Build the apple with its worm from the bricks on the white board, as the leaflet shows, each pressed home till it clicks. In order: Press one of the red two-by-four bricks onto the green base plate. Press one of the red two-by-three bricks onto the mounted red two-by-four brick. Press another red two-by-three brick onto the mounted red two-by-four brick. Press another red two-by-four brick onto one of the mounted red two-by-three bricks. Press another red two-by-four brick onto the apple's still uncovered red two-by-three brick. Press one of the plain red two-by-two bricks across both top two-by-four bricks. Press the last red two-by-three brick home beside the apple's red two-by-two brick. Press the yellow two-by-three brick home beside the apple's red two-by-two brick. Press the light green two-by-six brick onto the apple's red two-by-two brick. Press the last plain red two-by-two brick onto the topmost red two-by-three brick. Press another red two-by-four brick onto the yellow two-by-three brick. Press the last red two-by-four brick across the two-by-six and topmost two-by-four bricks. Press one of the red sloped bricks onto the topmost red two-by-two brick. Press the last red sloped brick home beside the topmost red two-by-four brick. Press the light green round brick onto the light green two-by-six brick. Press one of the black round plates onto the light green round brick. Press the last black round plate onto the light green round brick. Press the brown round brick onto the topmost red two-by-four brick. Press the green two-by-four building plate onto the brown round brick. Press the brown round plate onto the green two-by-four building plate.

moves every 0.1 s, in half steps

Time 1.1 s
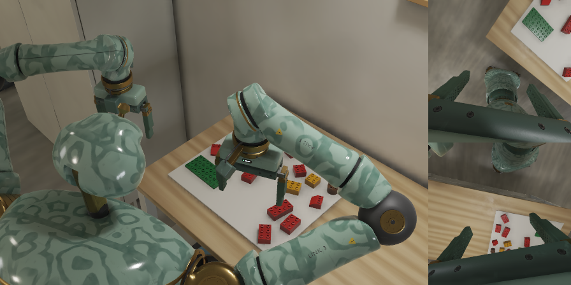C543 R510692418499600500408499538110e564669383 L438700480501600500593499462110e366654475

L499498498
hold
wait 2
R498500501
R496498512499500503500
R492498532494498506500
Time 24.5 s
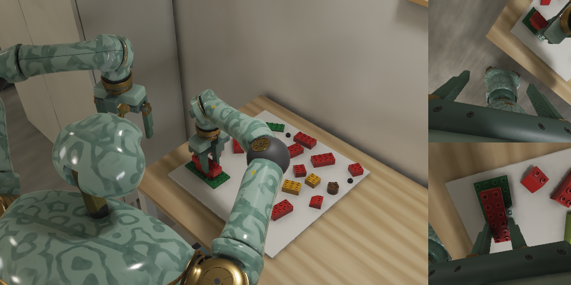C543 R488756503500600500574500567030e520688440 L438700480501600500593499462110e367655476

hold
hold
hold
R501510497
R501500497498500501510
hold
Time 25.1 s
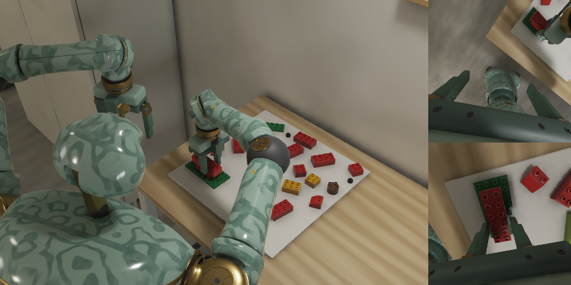C543 R488756503500600499574501567040e520688440 L438700480501600500593499462110e367656476

R499498498
hold
R500492500
R500476500
R500456500
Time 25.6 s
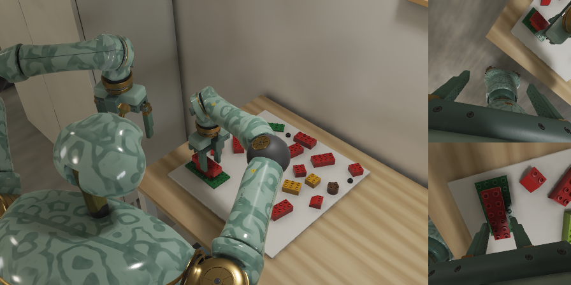C543 R488753503499600499574501567040e520687440 L438700480501600500593499462110e367655476

R501446497
R501448497
R499470498
hold
hold
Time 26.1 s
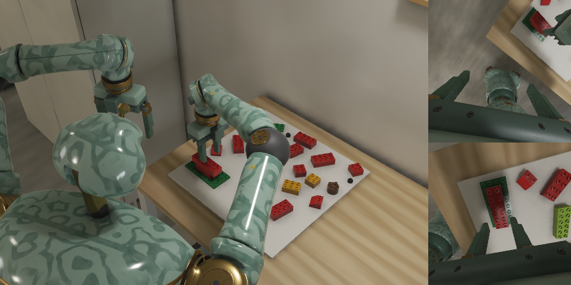C543 R488744503499600499574501567040e519681439 L438700480501600500593499462110e367655476

hold
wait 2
B501501500
B503502501
R500498500 B505503502
B506505503
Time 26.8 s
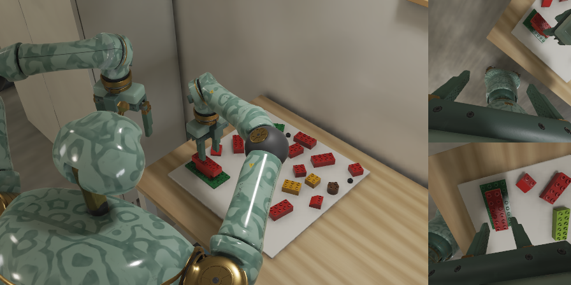C543 R487744505499600499574501567040e519682440 L437700482501600500593499462110e366655477

B508506504
B510508505
B512509506
B513510506
B514510506
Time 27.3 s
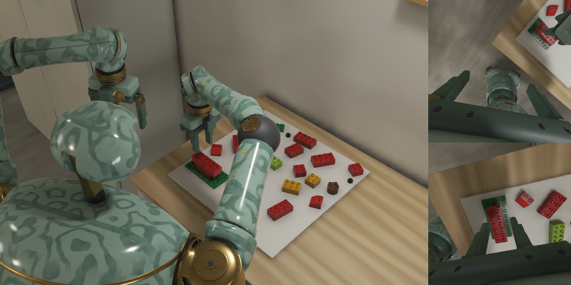C543 R482744513499600499573501569040e515681449 L433700490501600500593499464110e362655483

B516512507
B517513508
B518513508
B519514509
B519515509
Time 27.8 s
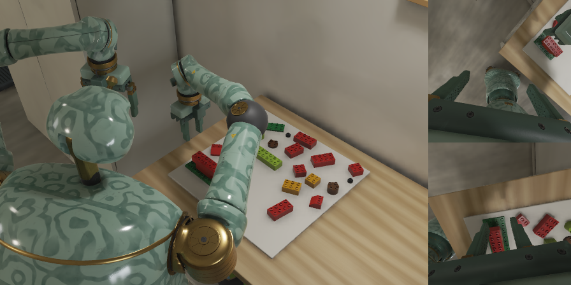C543 R474744526499600499570501571040e510681463 L426700501501600500594499467110e355655492

B519515509
B519514509
B519514509
B519514508
B519514508
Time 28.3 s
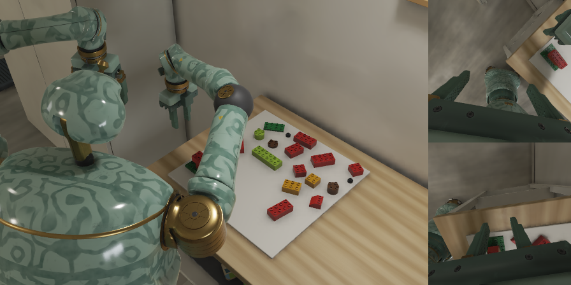C543 R465744541499600499568501573040e503681478 L418700514501600500596499470110e347655502

B518514508
B517513508
B516512508
B515511507
B514510506
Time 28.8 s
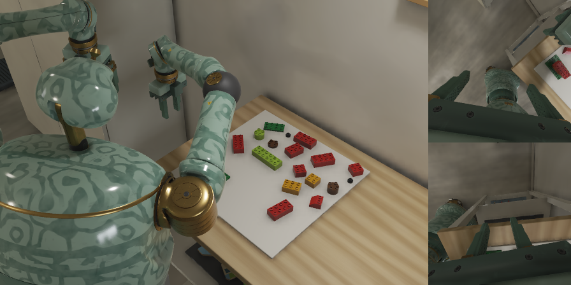C543 R457744552499600499566501575040e496681492 L410700525501600500596499473110e340655511

B513509506
B511508505
B509507504
B507506503
B505504503
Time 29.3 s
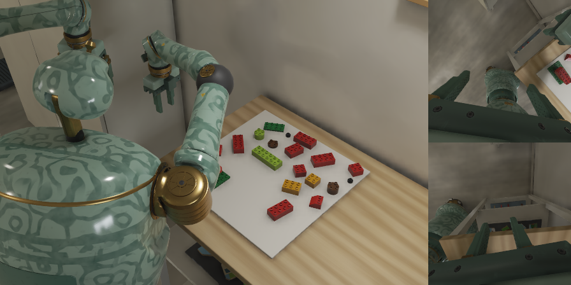C543 R452744559499600499565501576040e492681500 L406700530501600500597499475110e336655516

B504502502
hold
hold
hold
hold
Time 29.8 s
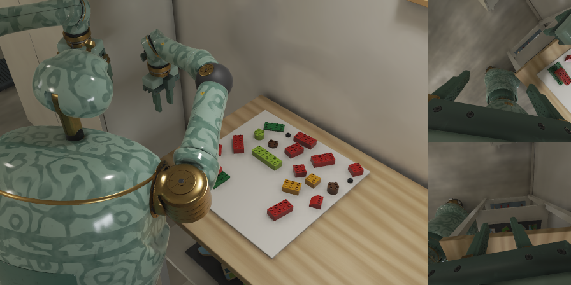C543 R451744560499600499565501576040e491681501 L405700531501600500597499475110e335655517

hold
R514490493502506499500
R533482482502514499503
R564484467502526499500
R587492456500538500500
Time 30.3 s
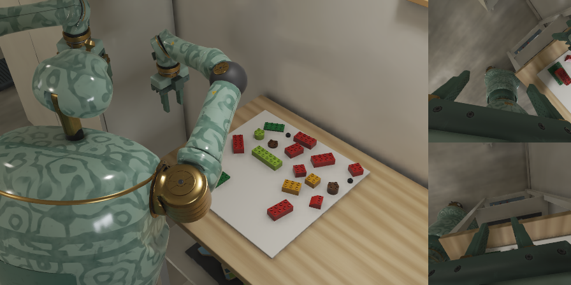C543 R459742556500600500572500569043e500679498 L405700531501600500597499475110e335655517

R600498449500542500500
R603504446500544500500
R603510446497544499500
R601514447497544499500
R599518448499544498500
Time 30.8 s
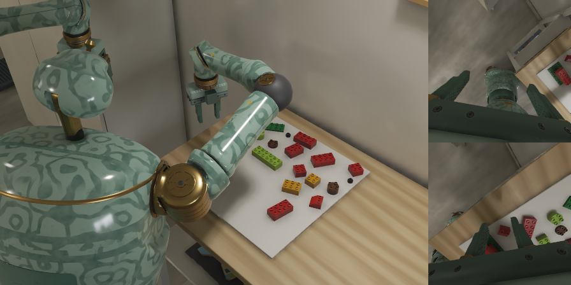C543 R489744541500600500595500531043e525678483 L405700531501600500597499475110e335655517

R598524450500542500500
R591532454500538500500
R577536461497532499500
R549534472497522499500
R524526486500510500500
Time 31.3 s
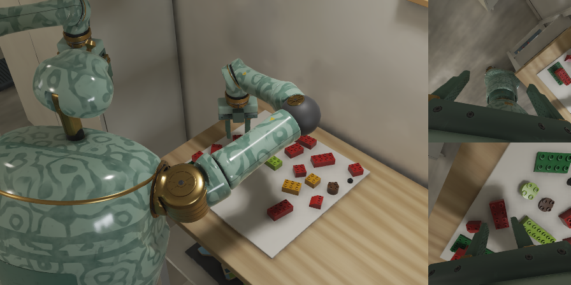C543 R507753531500600500600500503043e540683469 L406700531501600500597499475110e335655517

R509514496
hold
R499500498499500498500
hold
R497500499
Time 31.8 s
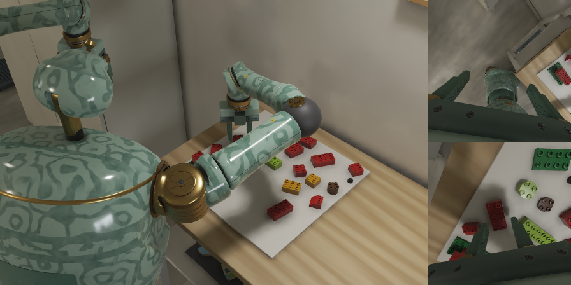C543 R509755530500600500600500502043e540684468 L405700531501600500597499475110e335655517

R496510497
R496520495
R496524495
R496524497
R499520498
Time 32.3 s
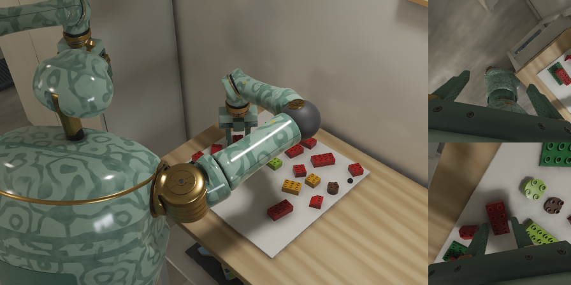C543 R508760530500600500600500502043e540687469 L405700531501600500597499475110e335655517

R500516500
R500510500
R499506498500500500460
R499502498500500500460
R499500498500500500462
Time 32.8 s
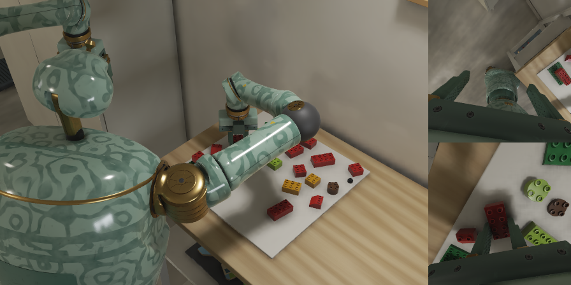C543 R508763530500600500600500502030e540688469 L405700531501600500597499475110e335655517

hold
R500496500
R500480500
R499458498
R496430495500498500500
R489408490500492500500
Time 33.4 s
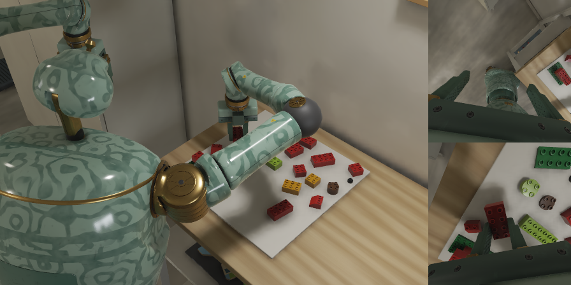C543 R507751529500600500600500503030e540684468 L406700531501600500597499475110e335655517

R465416473500472500500
R440438454500454500500e496456487
R423468442500442500500
R416492436498436501500
R419516437498438501500
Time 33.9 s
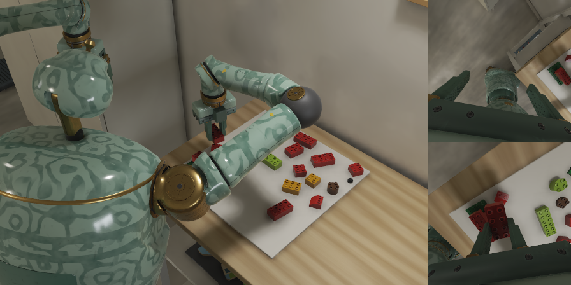C543 R489741516501600501587499549030e539675465 L405700531501600500597499475110e335655517

R429528445498448501500
R451530464499466503500
R473526480499480503500
R489516492
R496506497
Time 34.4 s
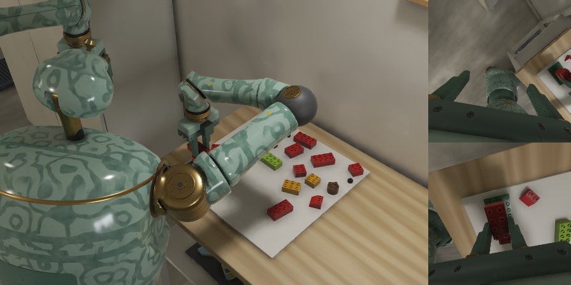C543 R480747510500600500574500567030e537677469 L406700531501600500597499475110e335655517

R499502498
hold
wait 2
R498502501
R499506503
R499510503
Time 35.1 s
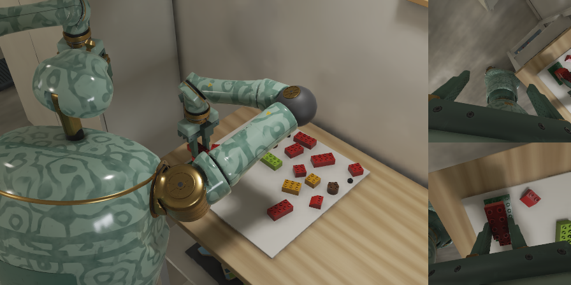C543 R480748510500600500574500567030e537678470 L405700531501600500597499475110e335655517

R500510500
R499508498
R499504498
R499502498
R501504497
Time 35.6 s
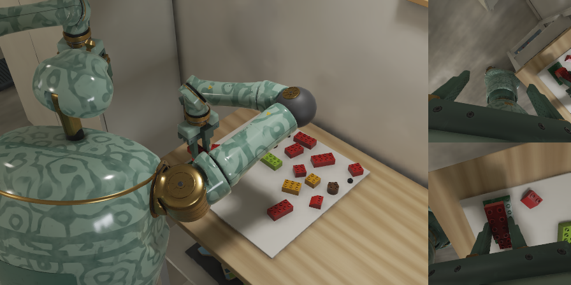C543 R480750510500600500574500567030e537679470 L405700531501600500597499475110e335655517

R501510497
R499518498
R499526498
R499532498
R501534497
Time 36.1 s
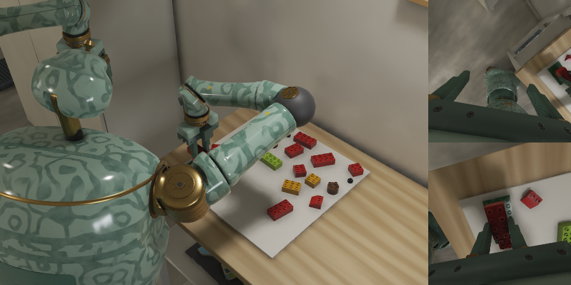C543 R480751510501600500574499567030e537679471 L405700531501600500597499475110e335655517

hold
hold
hold
R501514497
R502498499
R501494497
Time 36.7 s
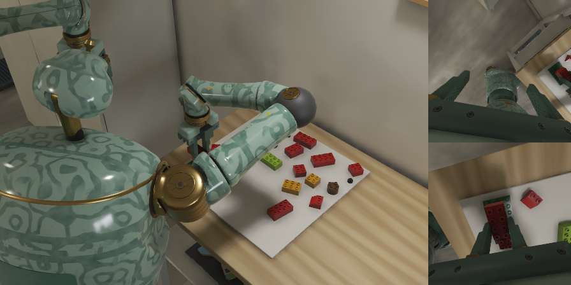C543 R480750510500600500574500567030e537679470 L405700531501600500597499475110e335656517

R499492498
hold
hold
hold
hold
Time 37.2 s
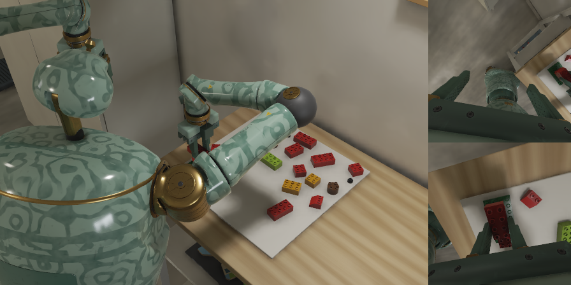C543 R480750510500600500574500567030e537679470 L405700531501600500597499475110e335655517

R500502500
R500504500
R502504499
R501506497
R499512498
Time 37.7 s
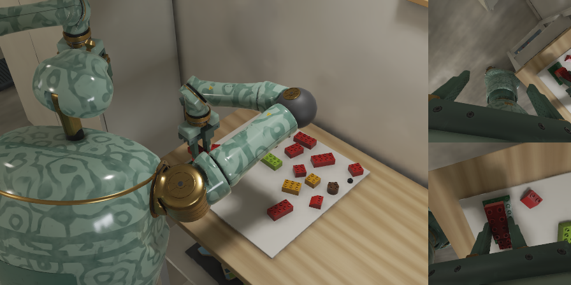C543 R480751510500600500574500567030e537679470 L405700531501600500597499475110e335655517

R499516498
R499522498
R499528498
R499524498
hold
hold
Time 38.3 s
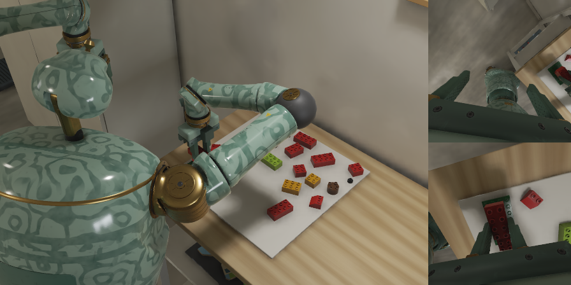C543 R480752510500600501574499567030e537680470 L405700531501600500597499475110e335655517

R499512498
R499502498498500501510
R499500498
hold
R499498498
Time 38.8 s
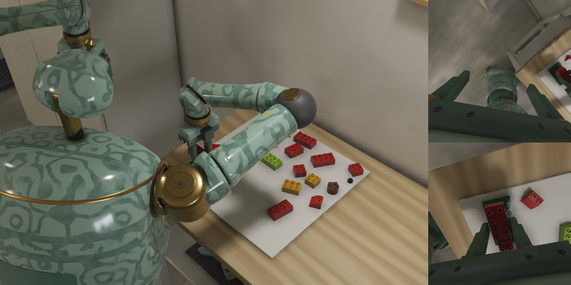C543 R480752510500600500574500567040e537680470 L405700531501600500597499475110e335655517

R500494500
R500478500
R505460502
R531444509500498500500
R561438520
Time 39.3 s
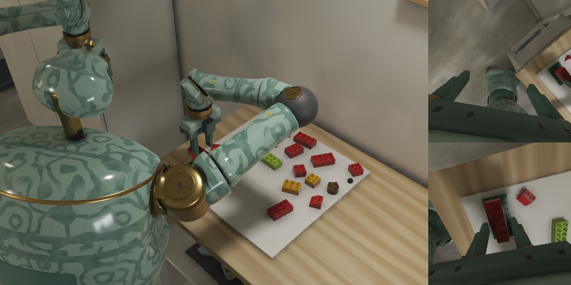C543 R481746511500600500574500567040e538676467 L405700531501600500597499475110e335655517

R586458527499498498500e520482455
R603480534499496498500e520494459
R609496536e517502467
R611506537502496499500
R610514535501496497500
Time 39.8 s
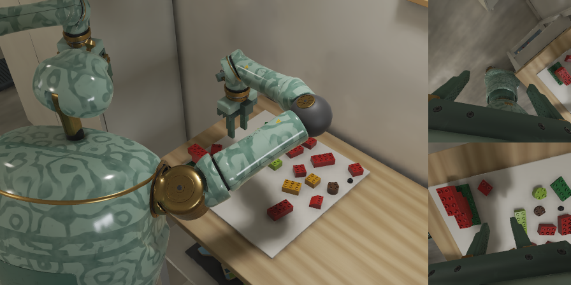C543 R510738520499600500572501569040e544675457 L405700531501600500597499475110e335655517

R611520537501496497500
R610524538501496497500
R609528536501496497500
R608532535499496498500
R606538535499496498500
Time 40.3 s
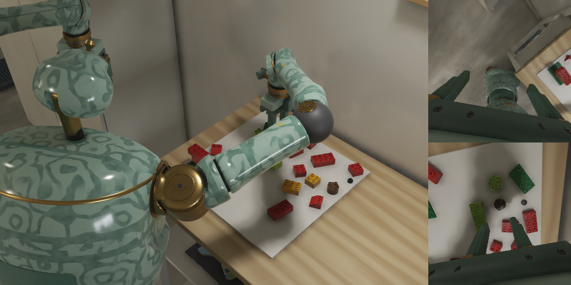C543 R536744528499600500570501572040e544680459 L405700531501600500597499475110e335655517

R596544533502496499500
R583546529
R553542519501498497500
R527532509
R511518504
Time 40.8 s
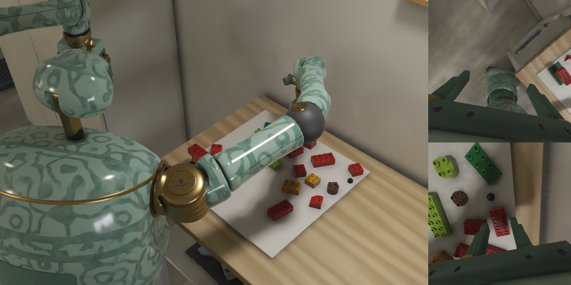C543 R558755535499600500568501574040e542688466 L406700531501600500597499475110e335655517

hold
hold
hold
hold
R498504496
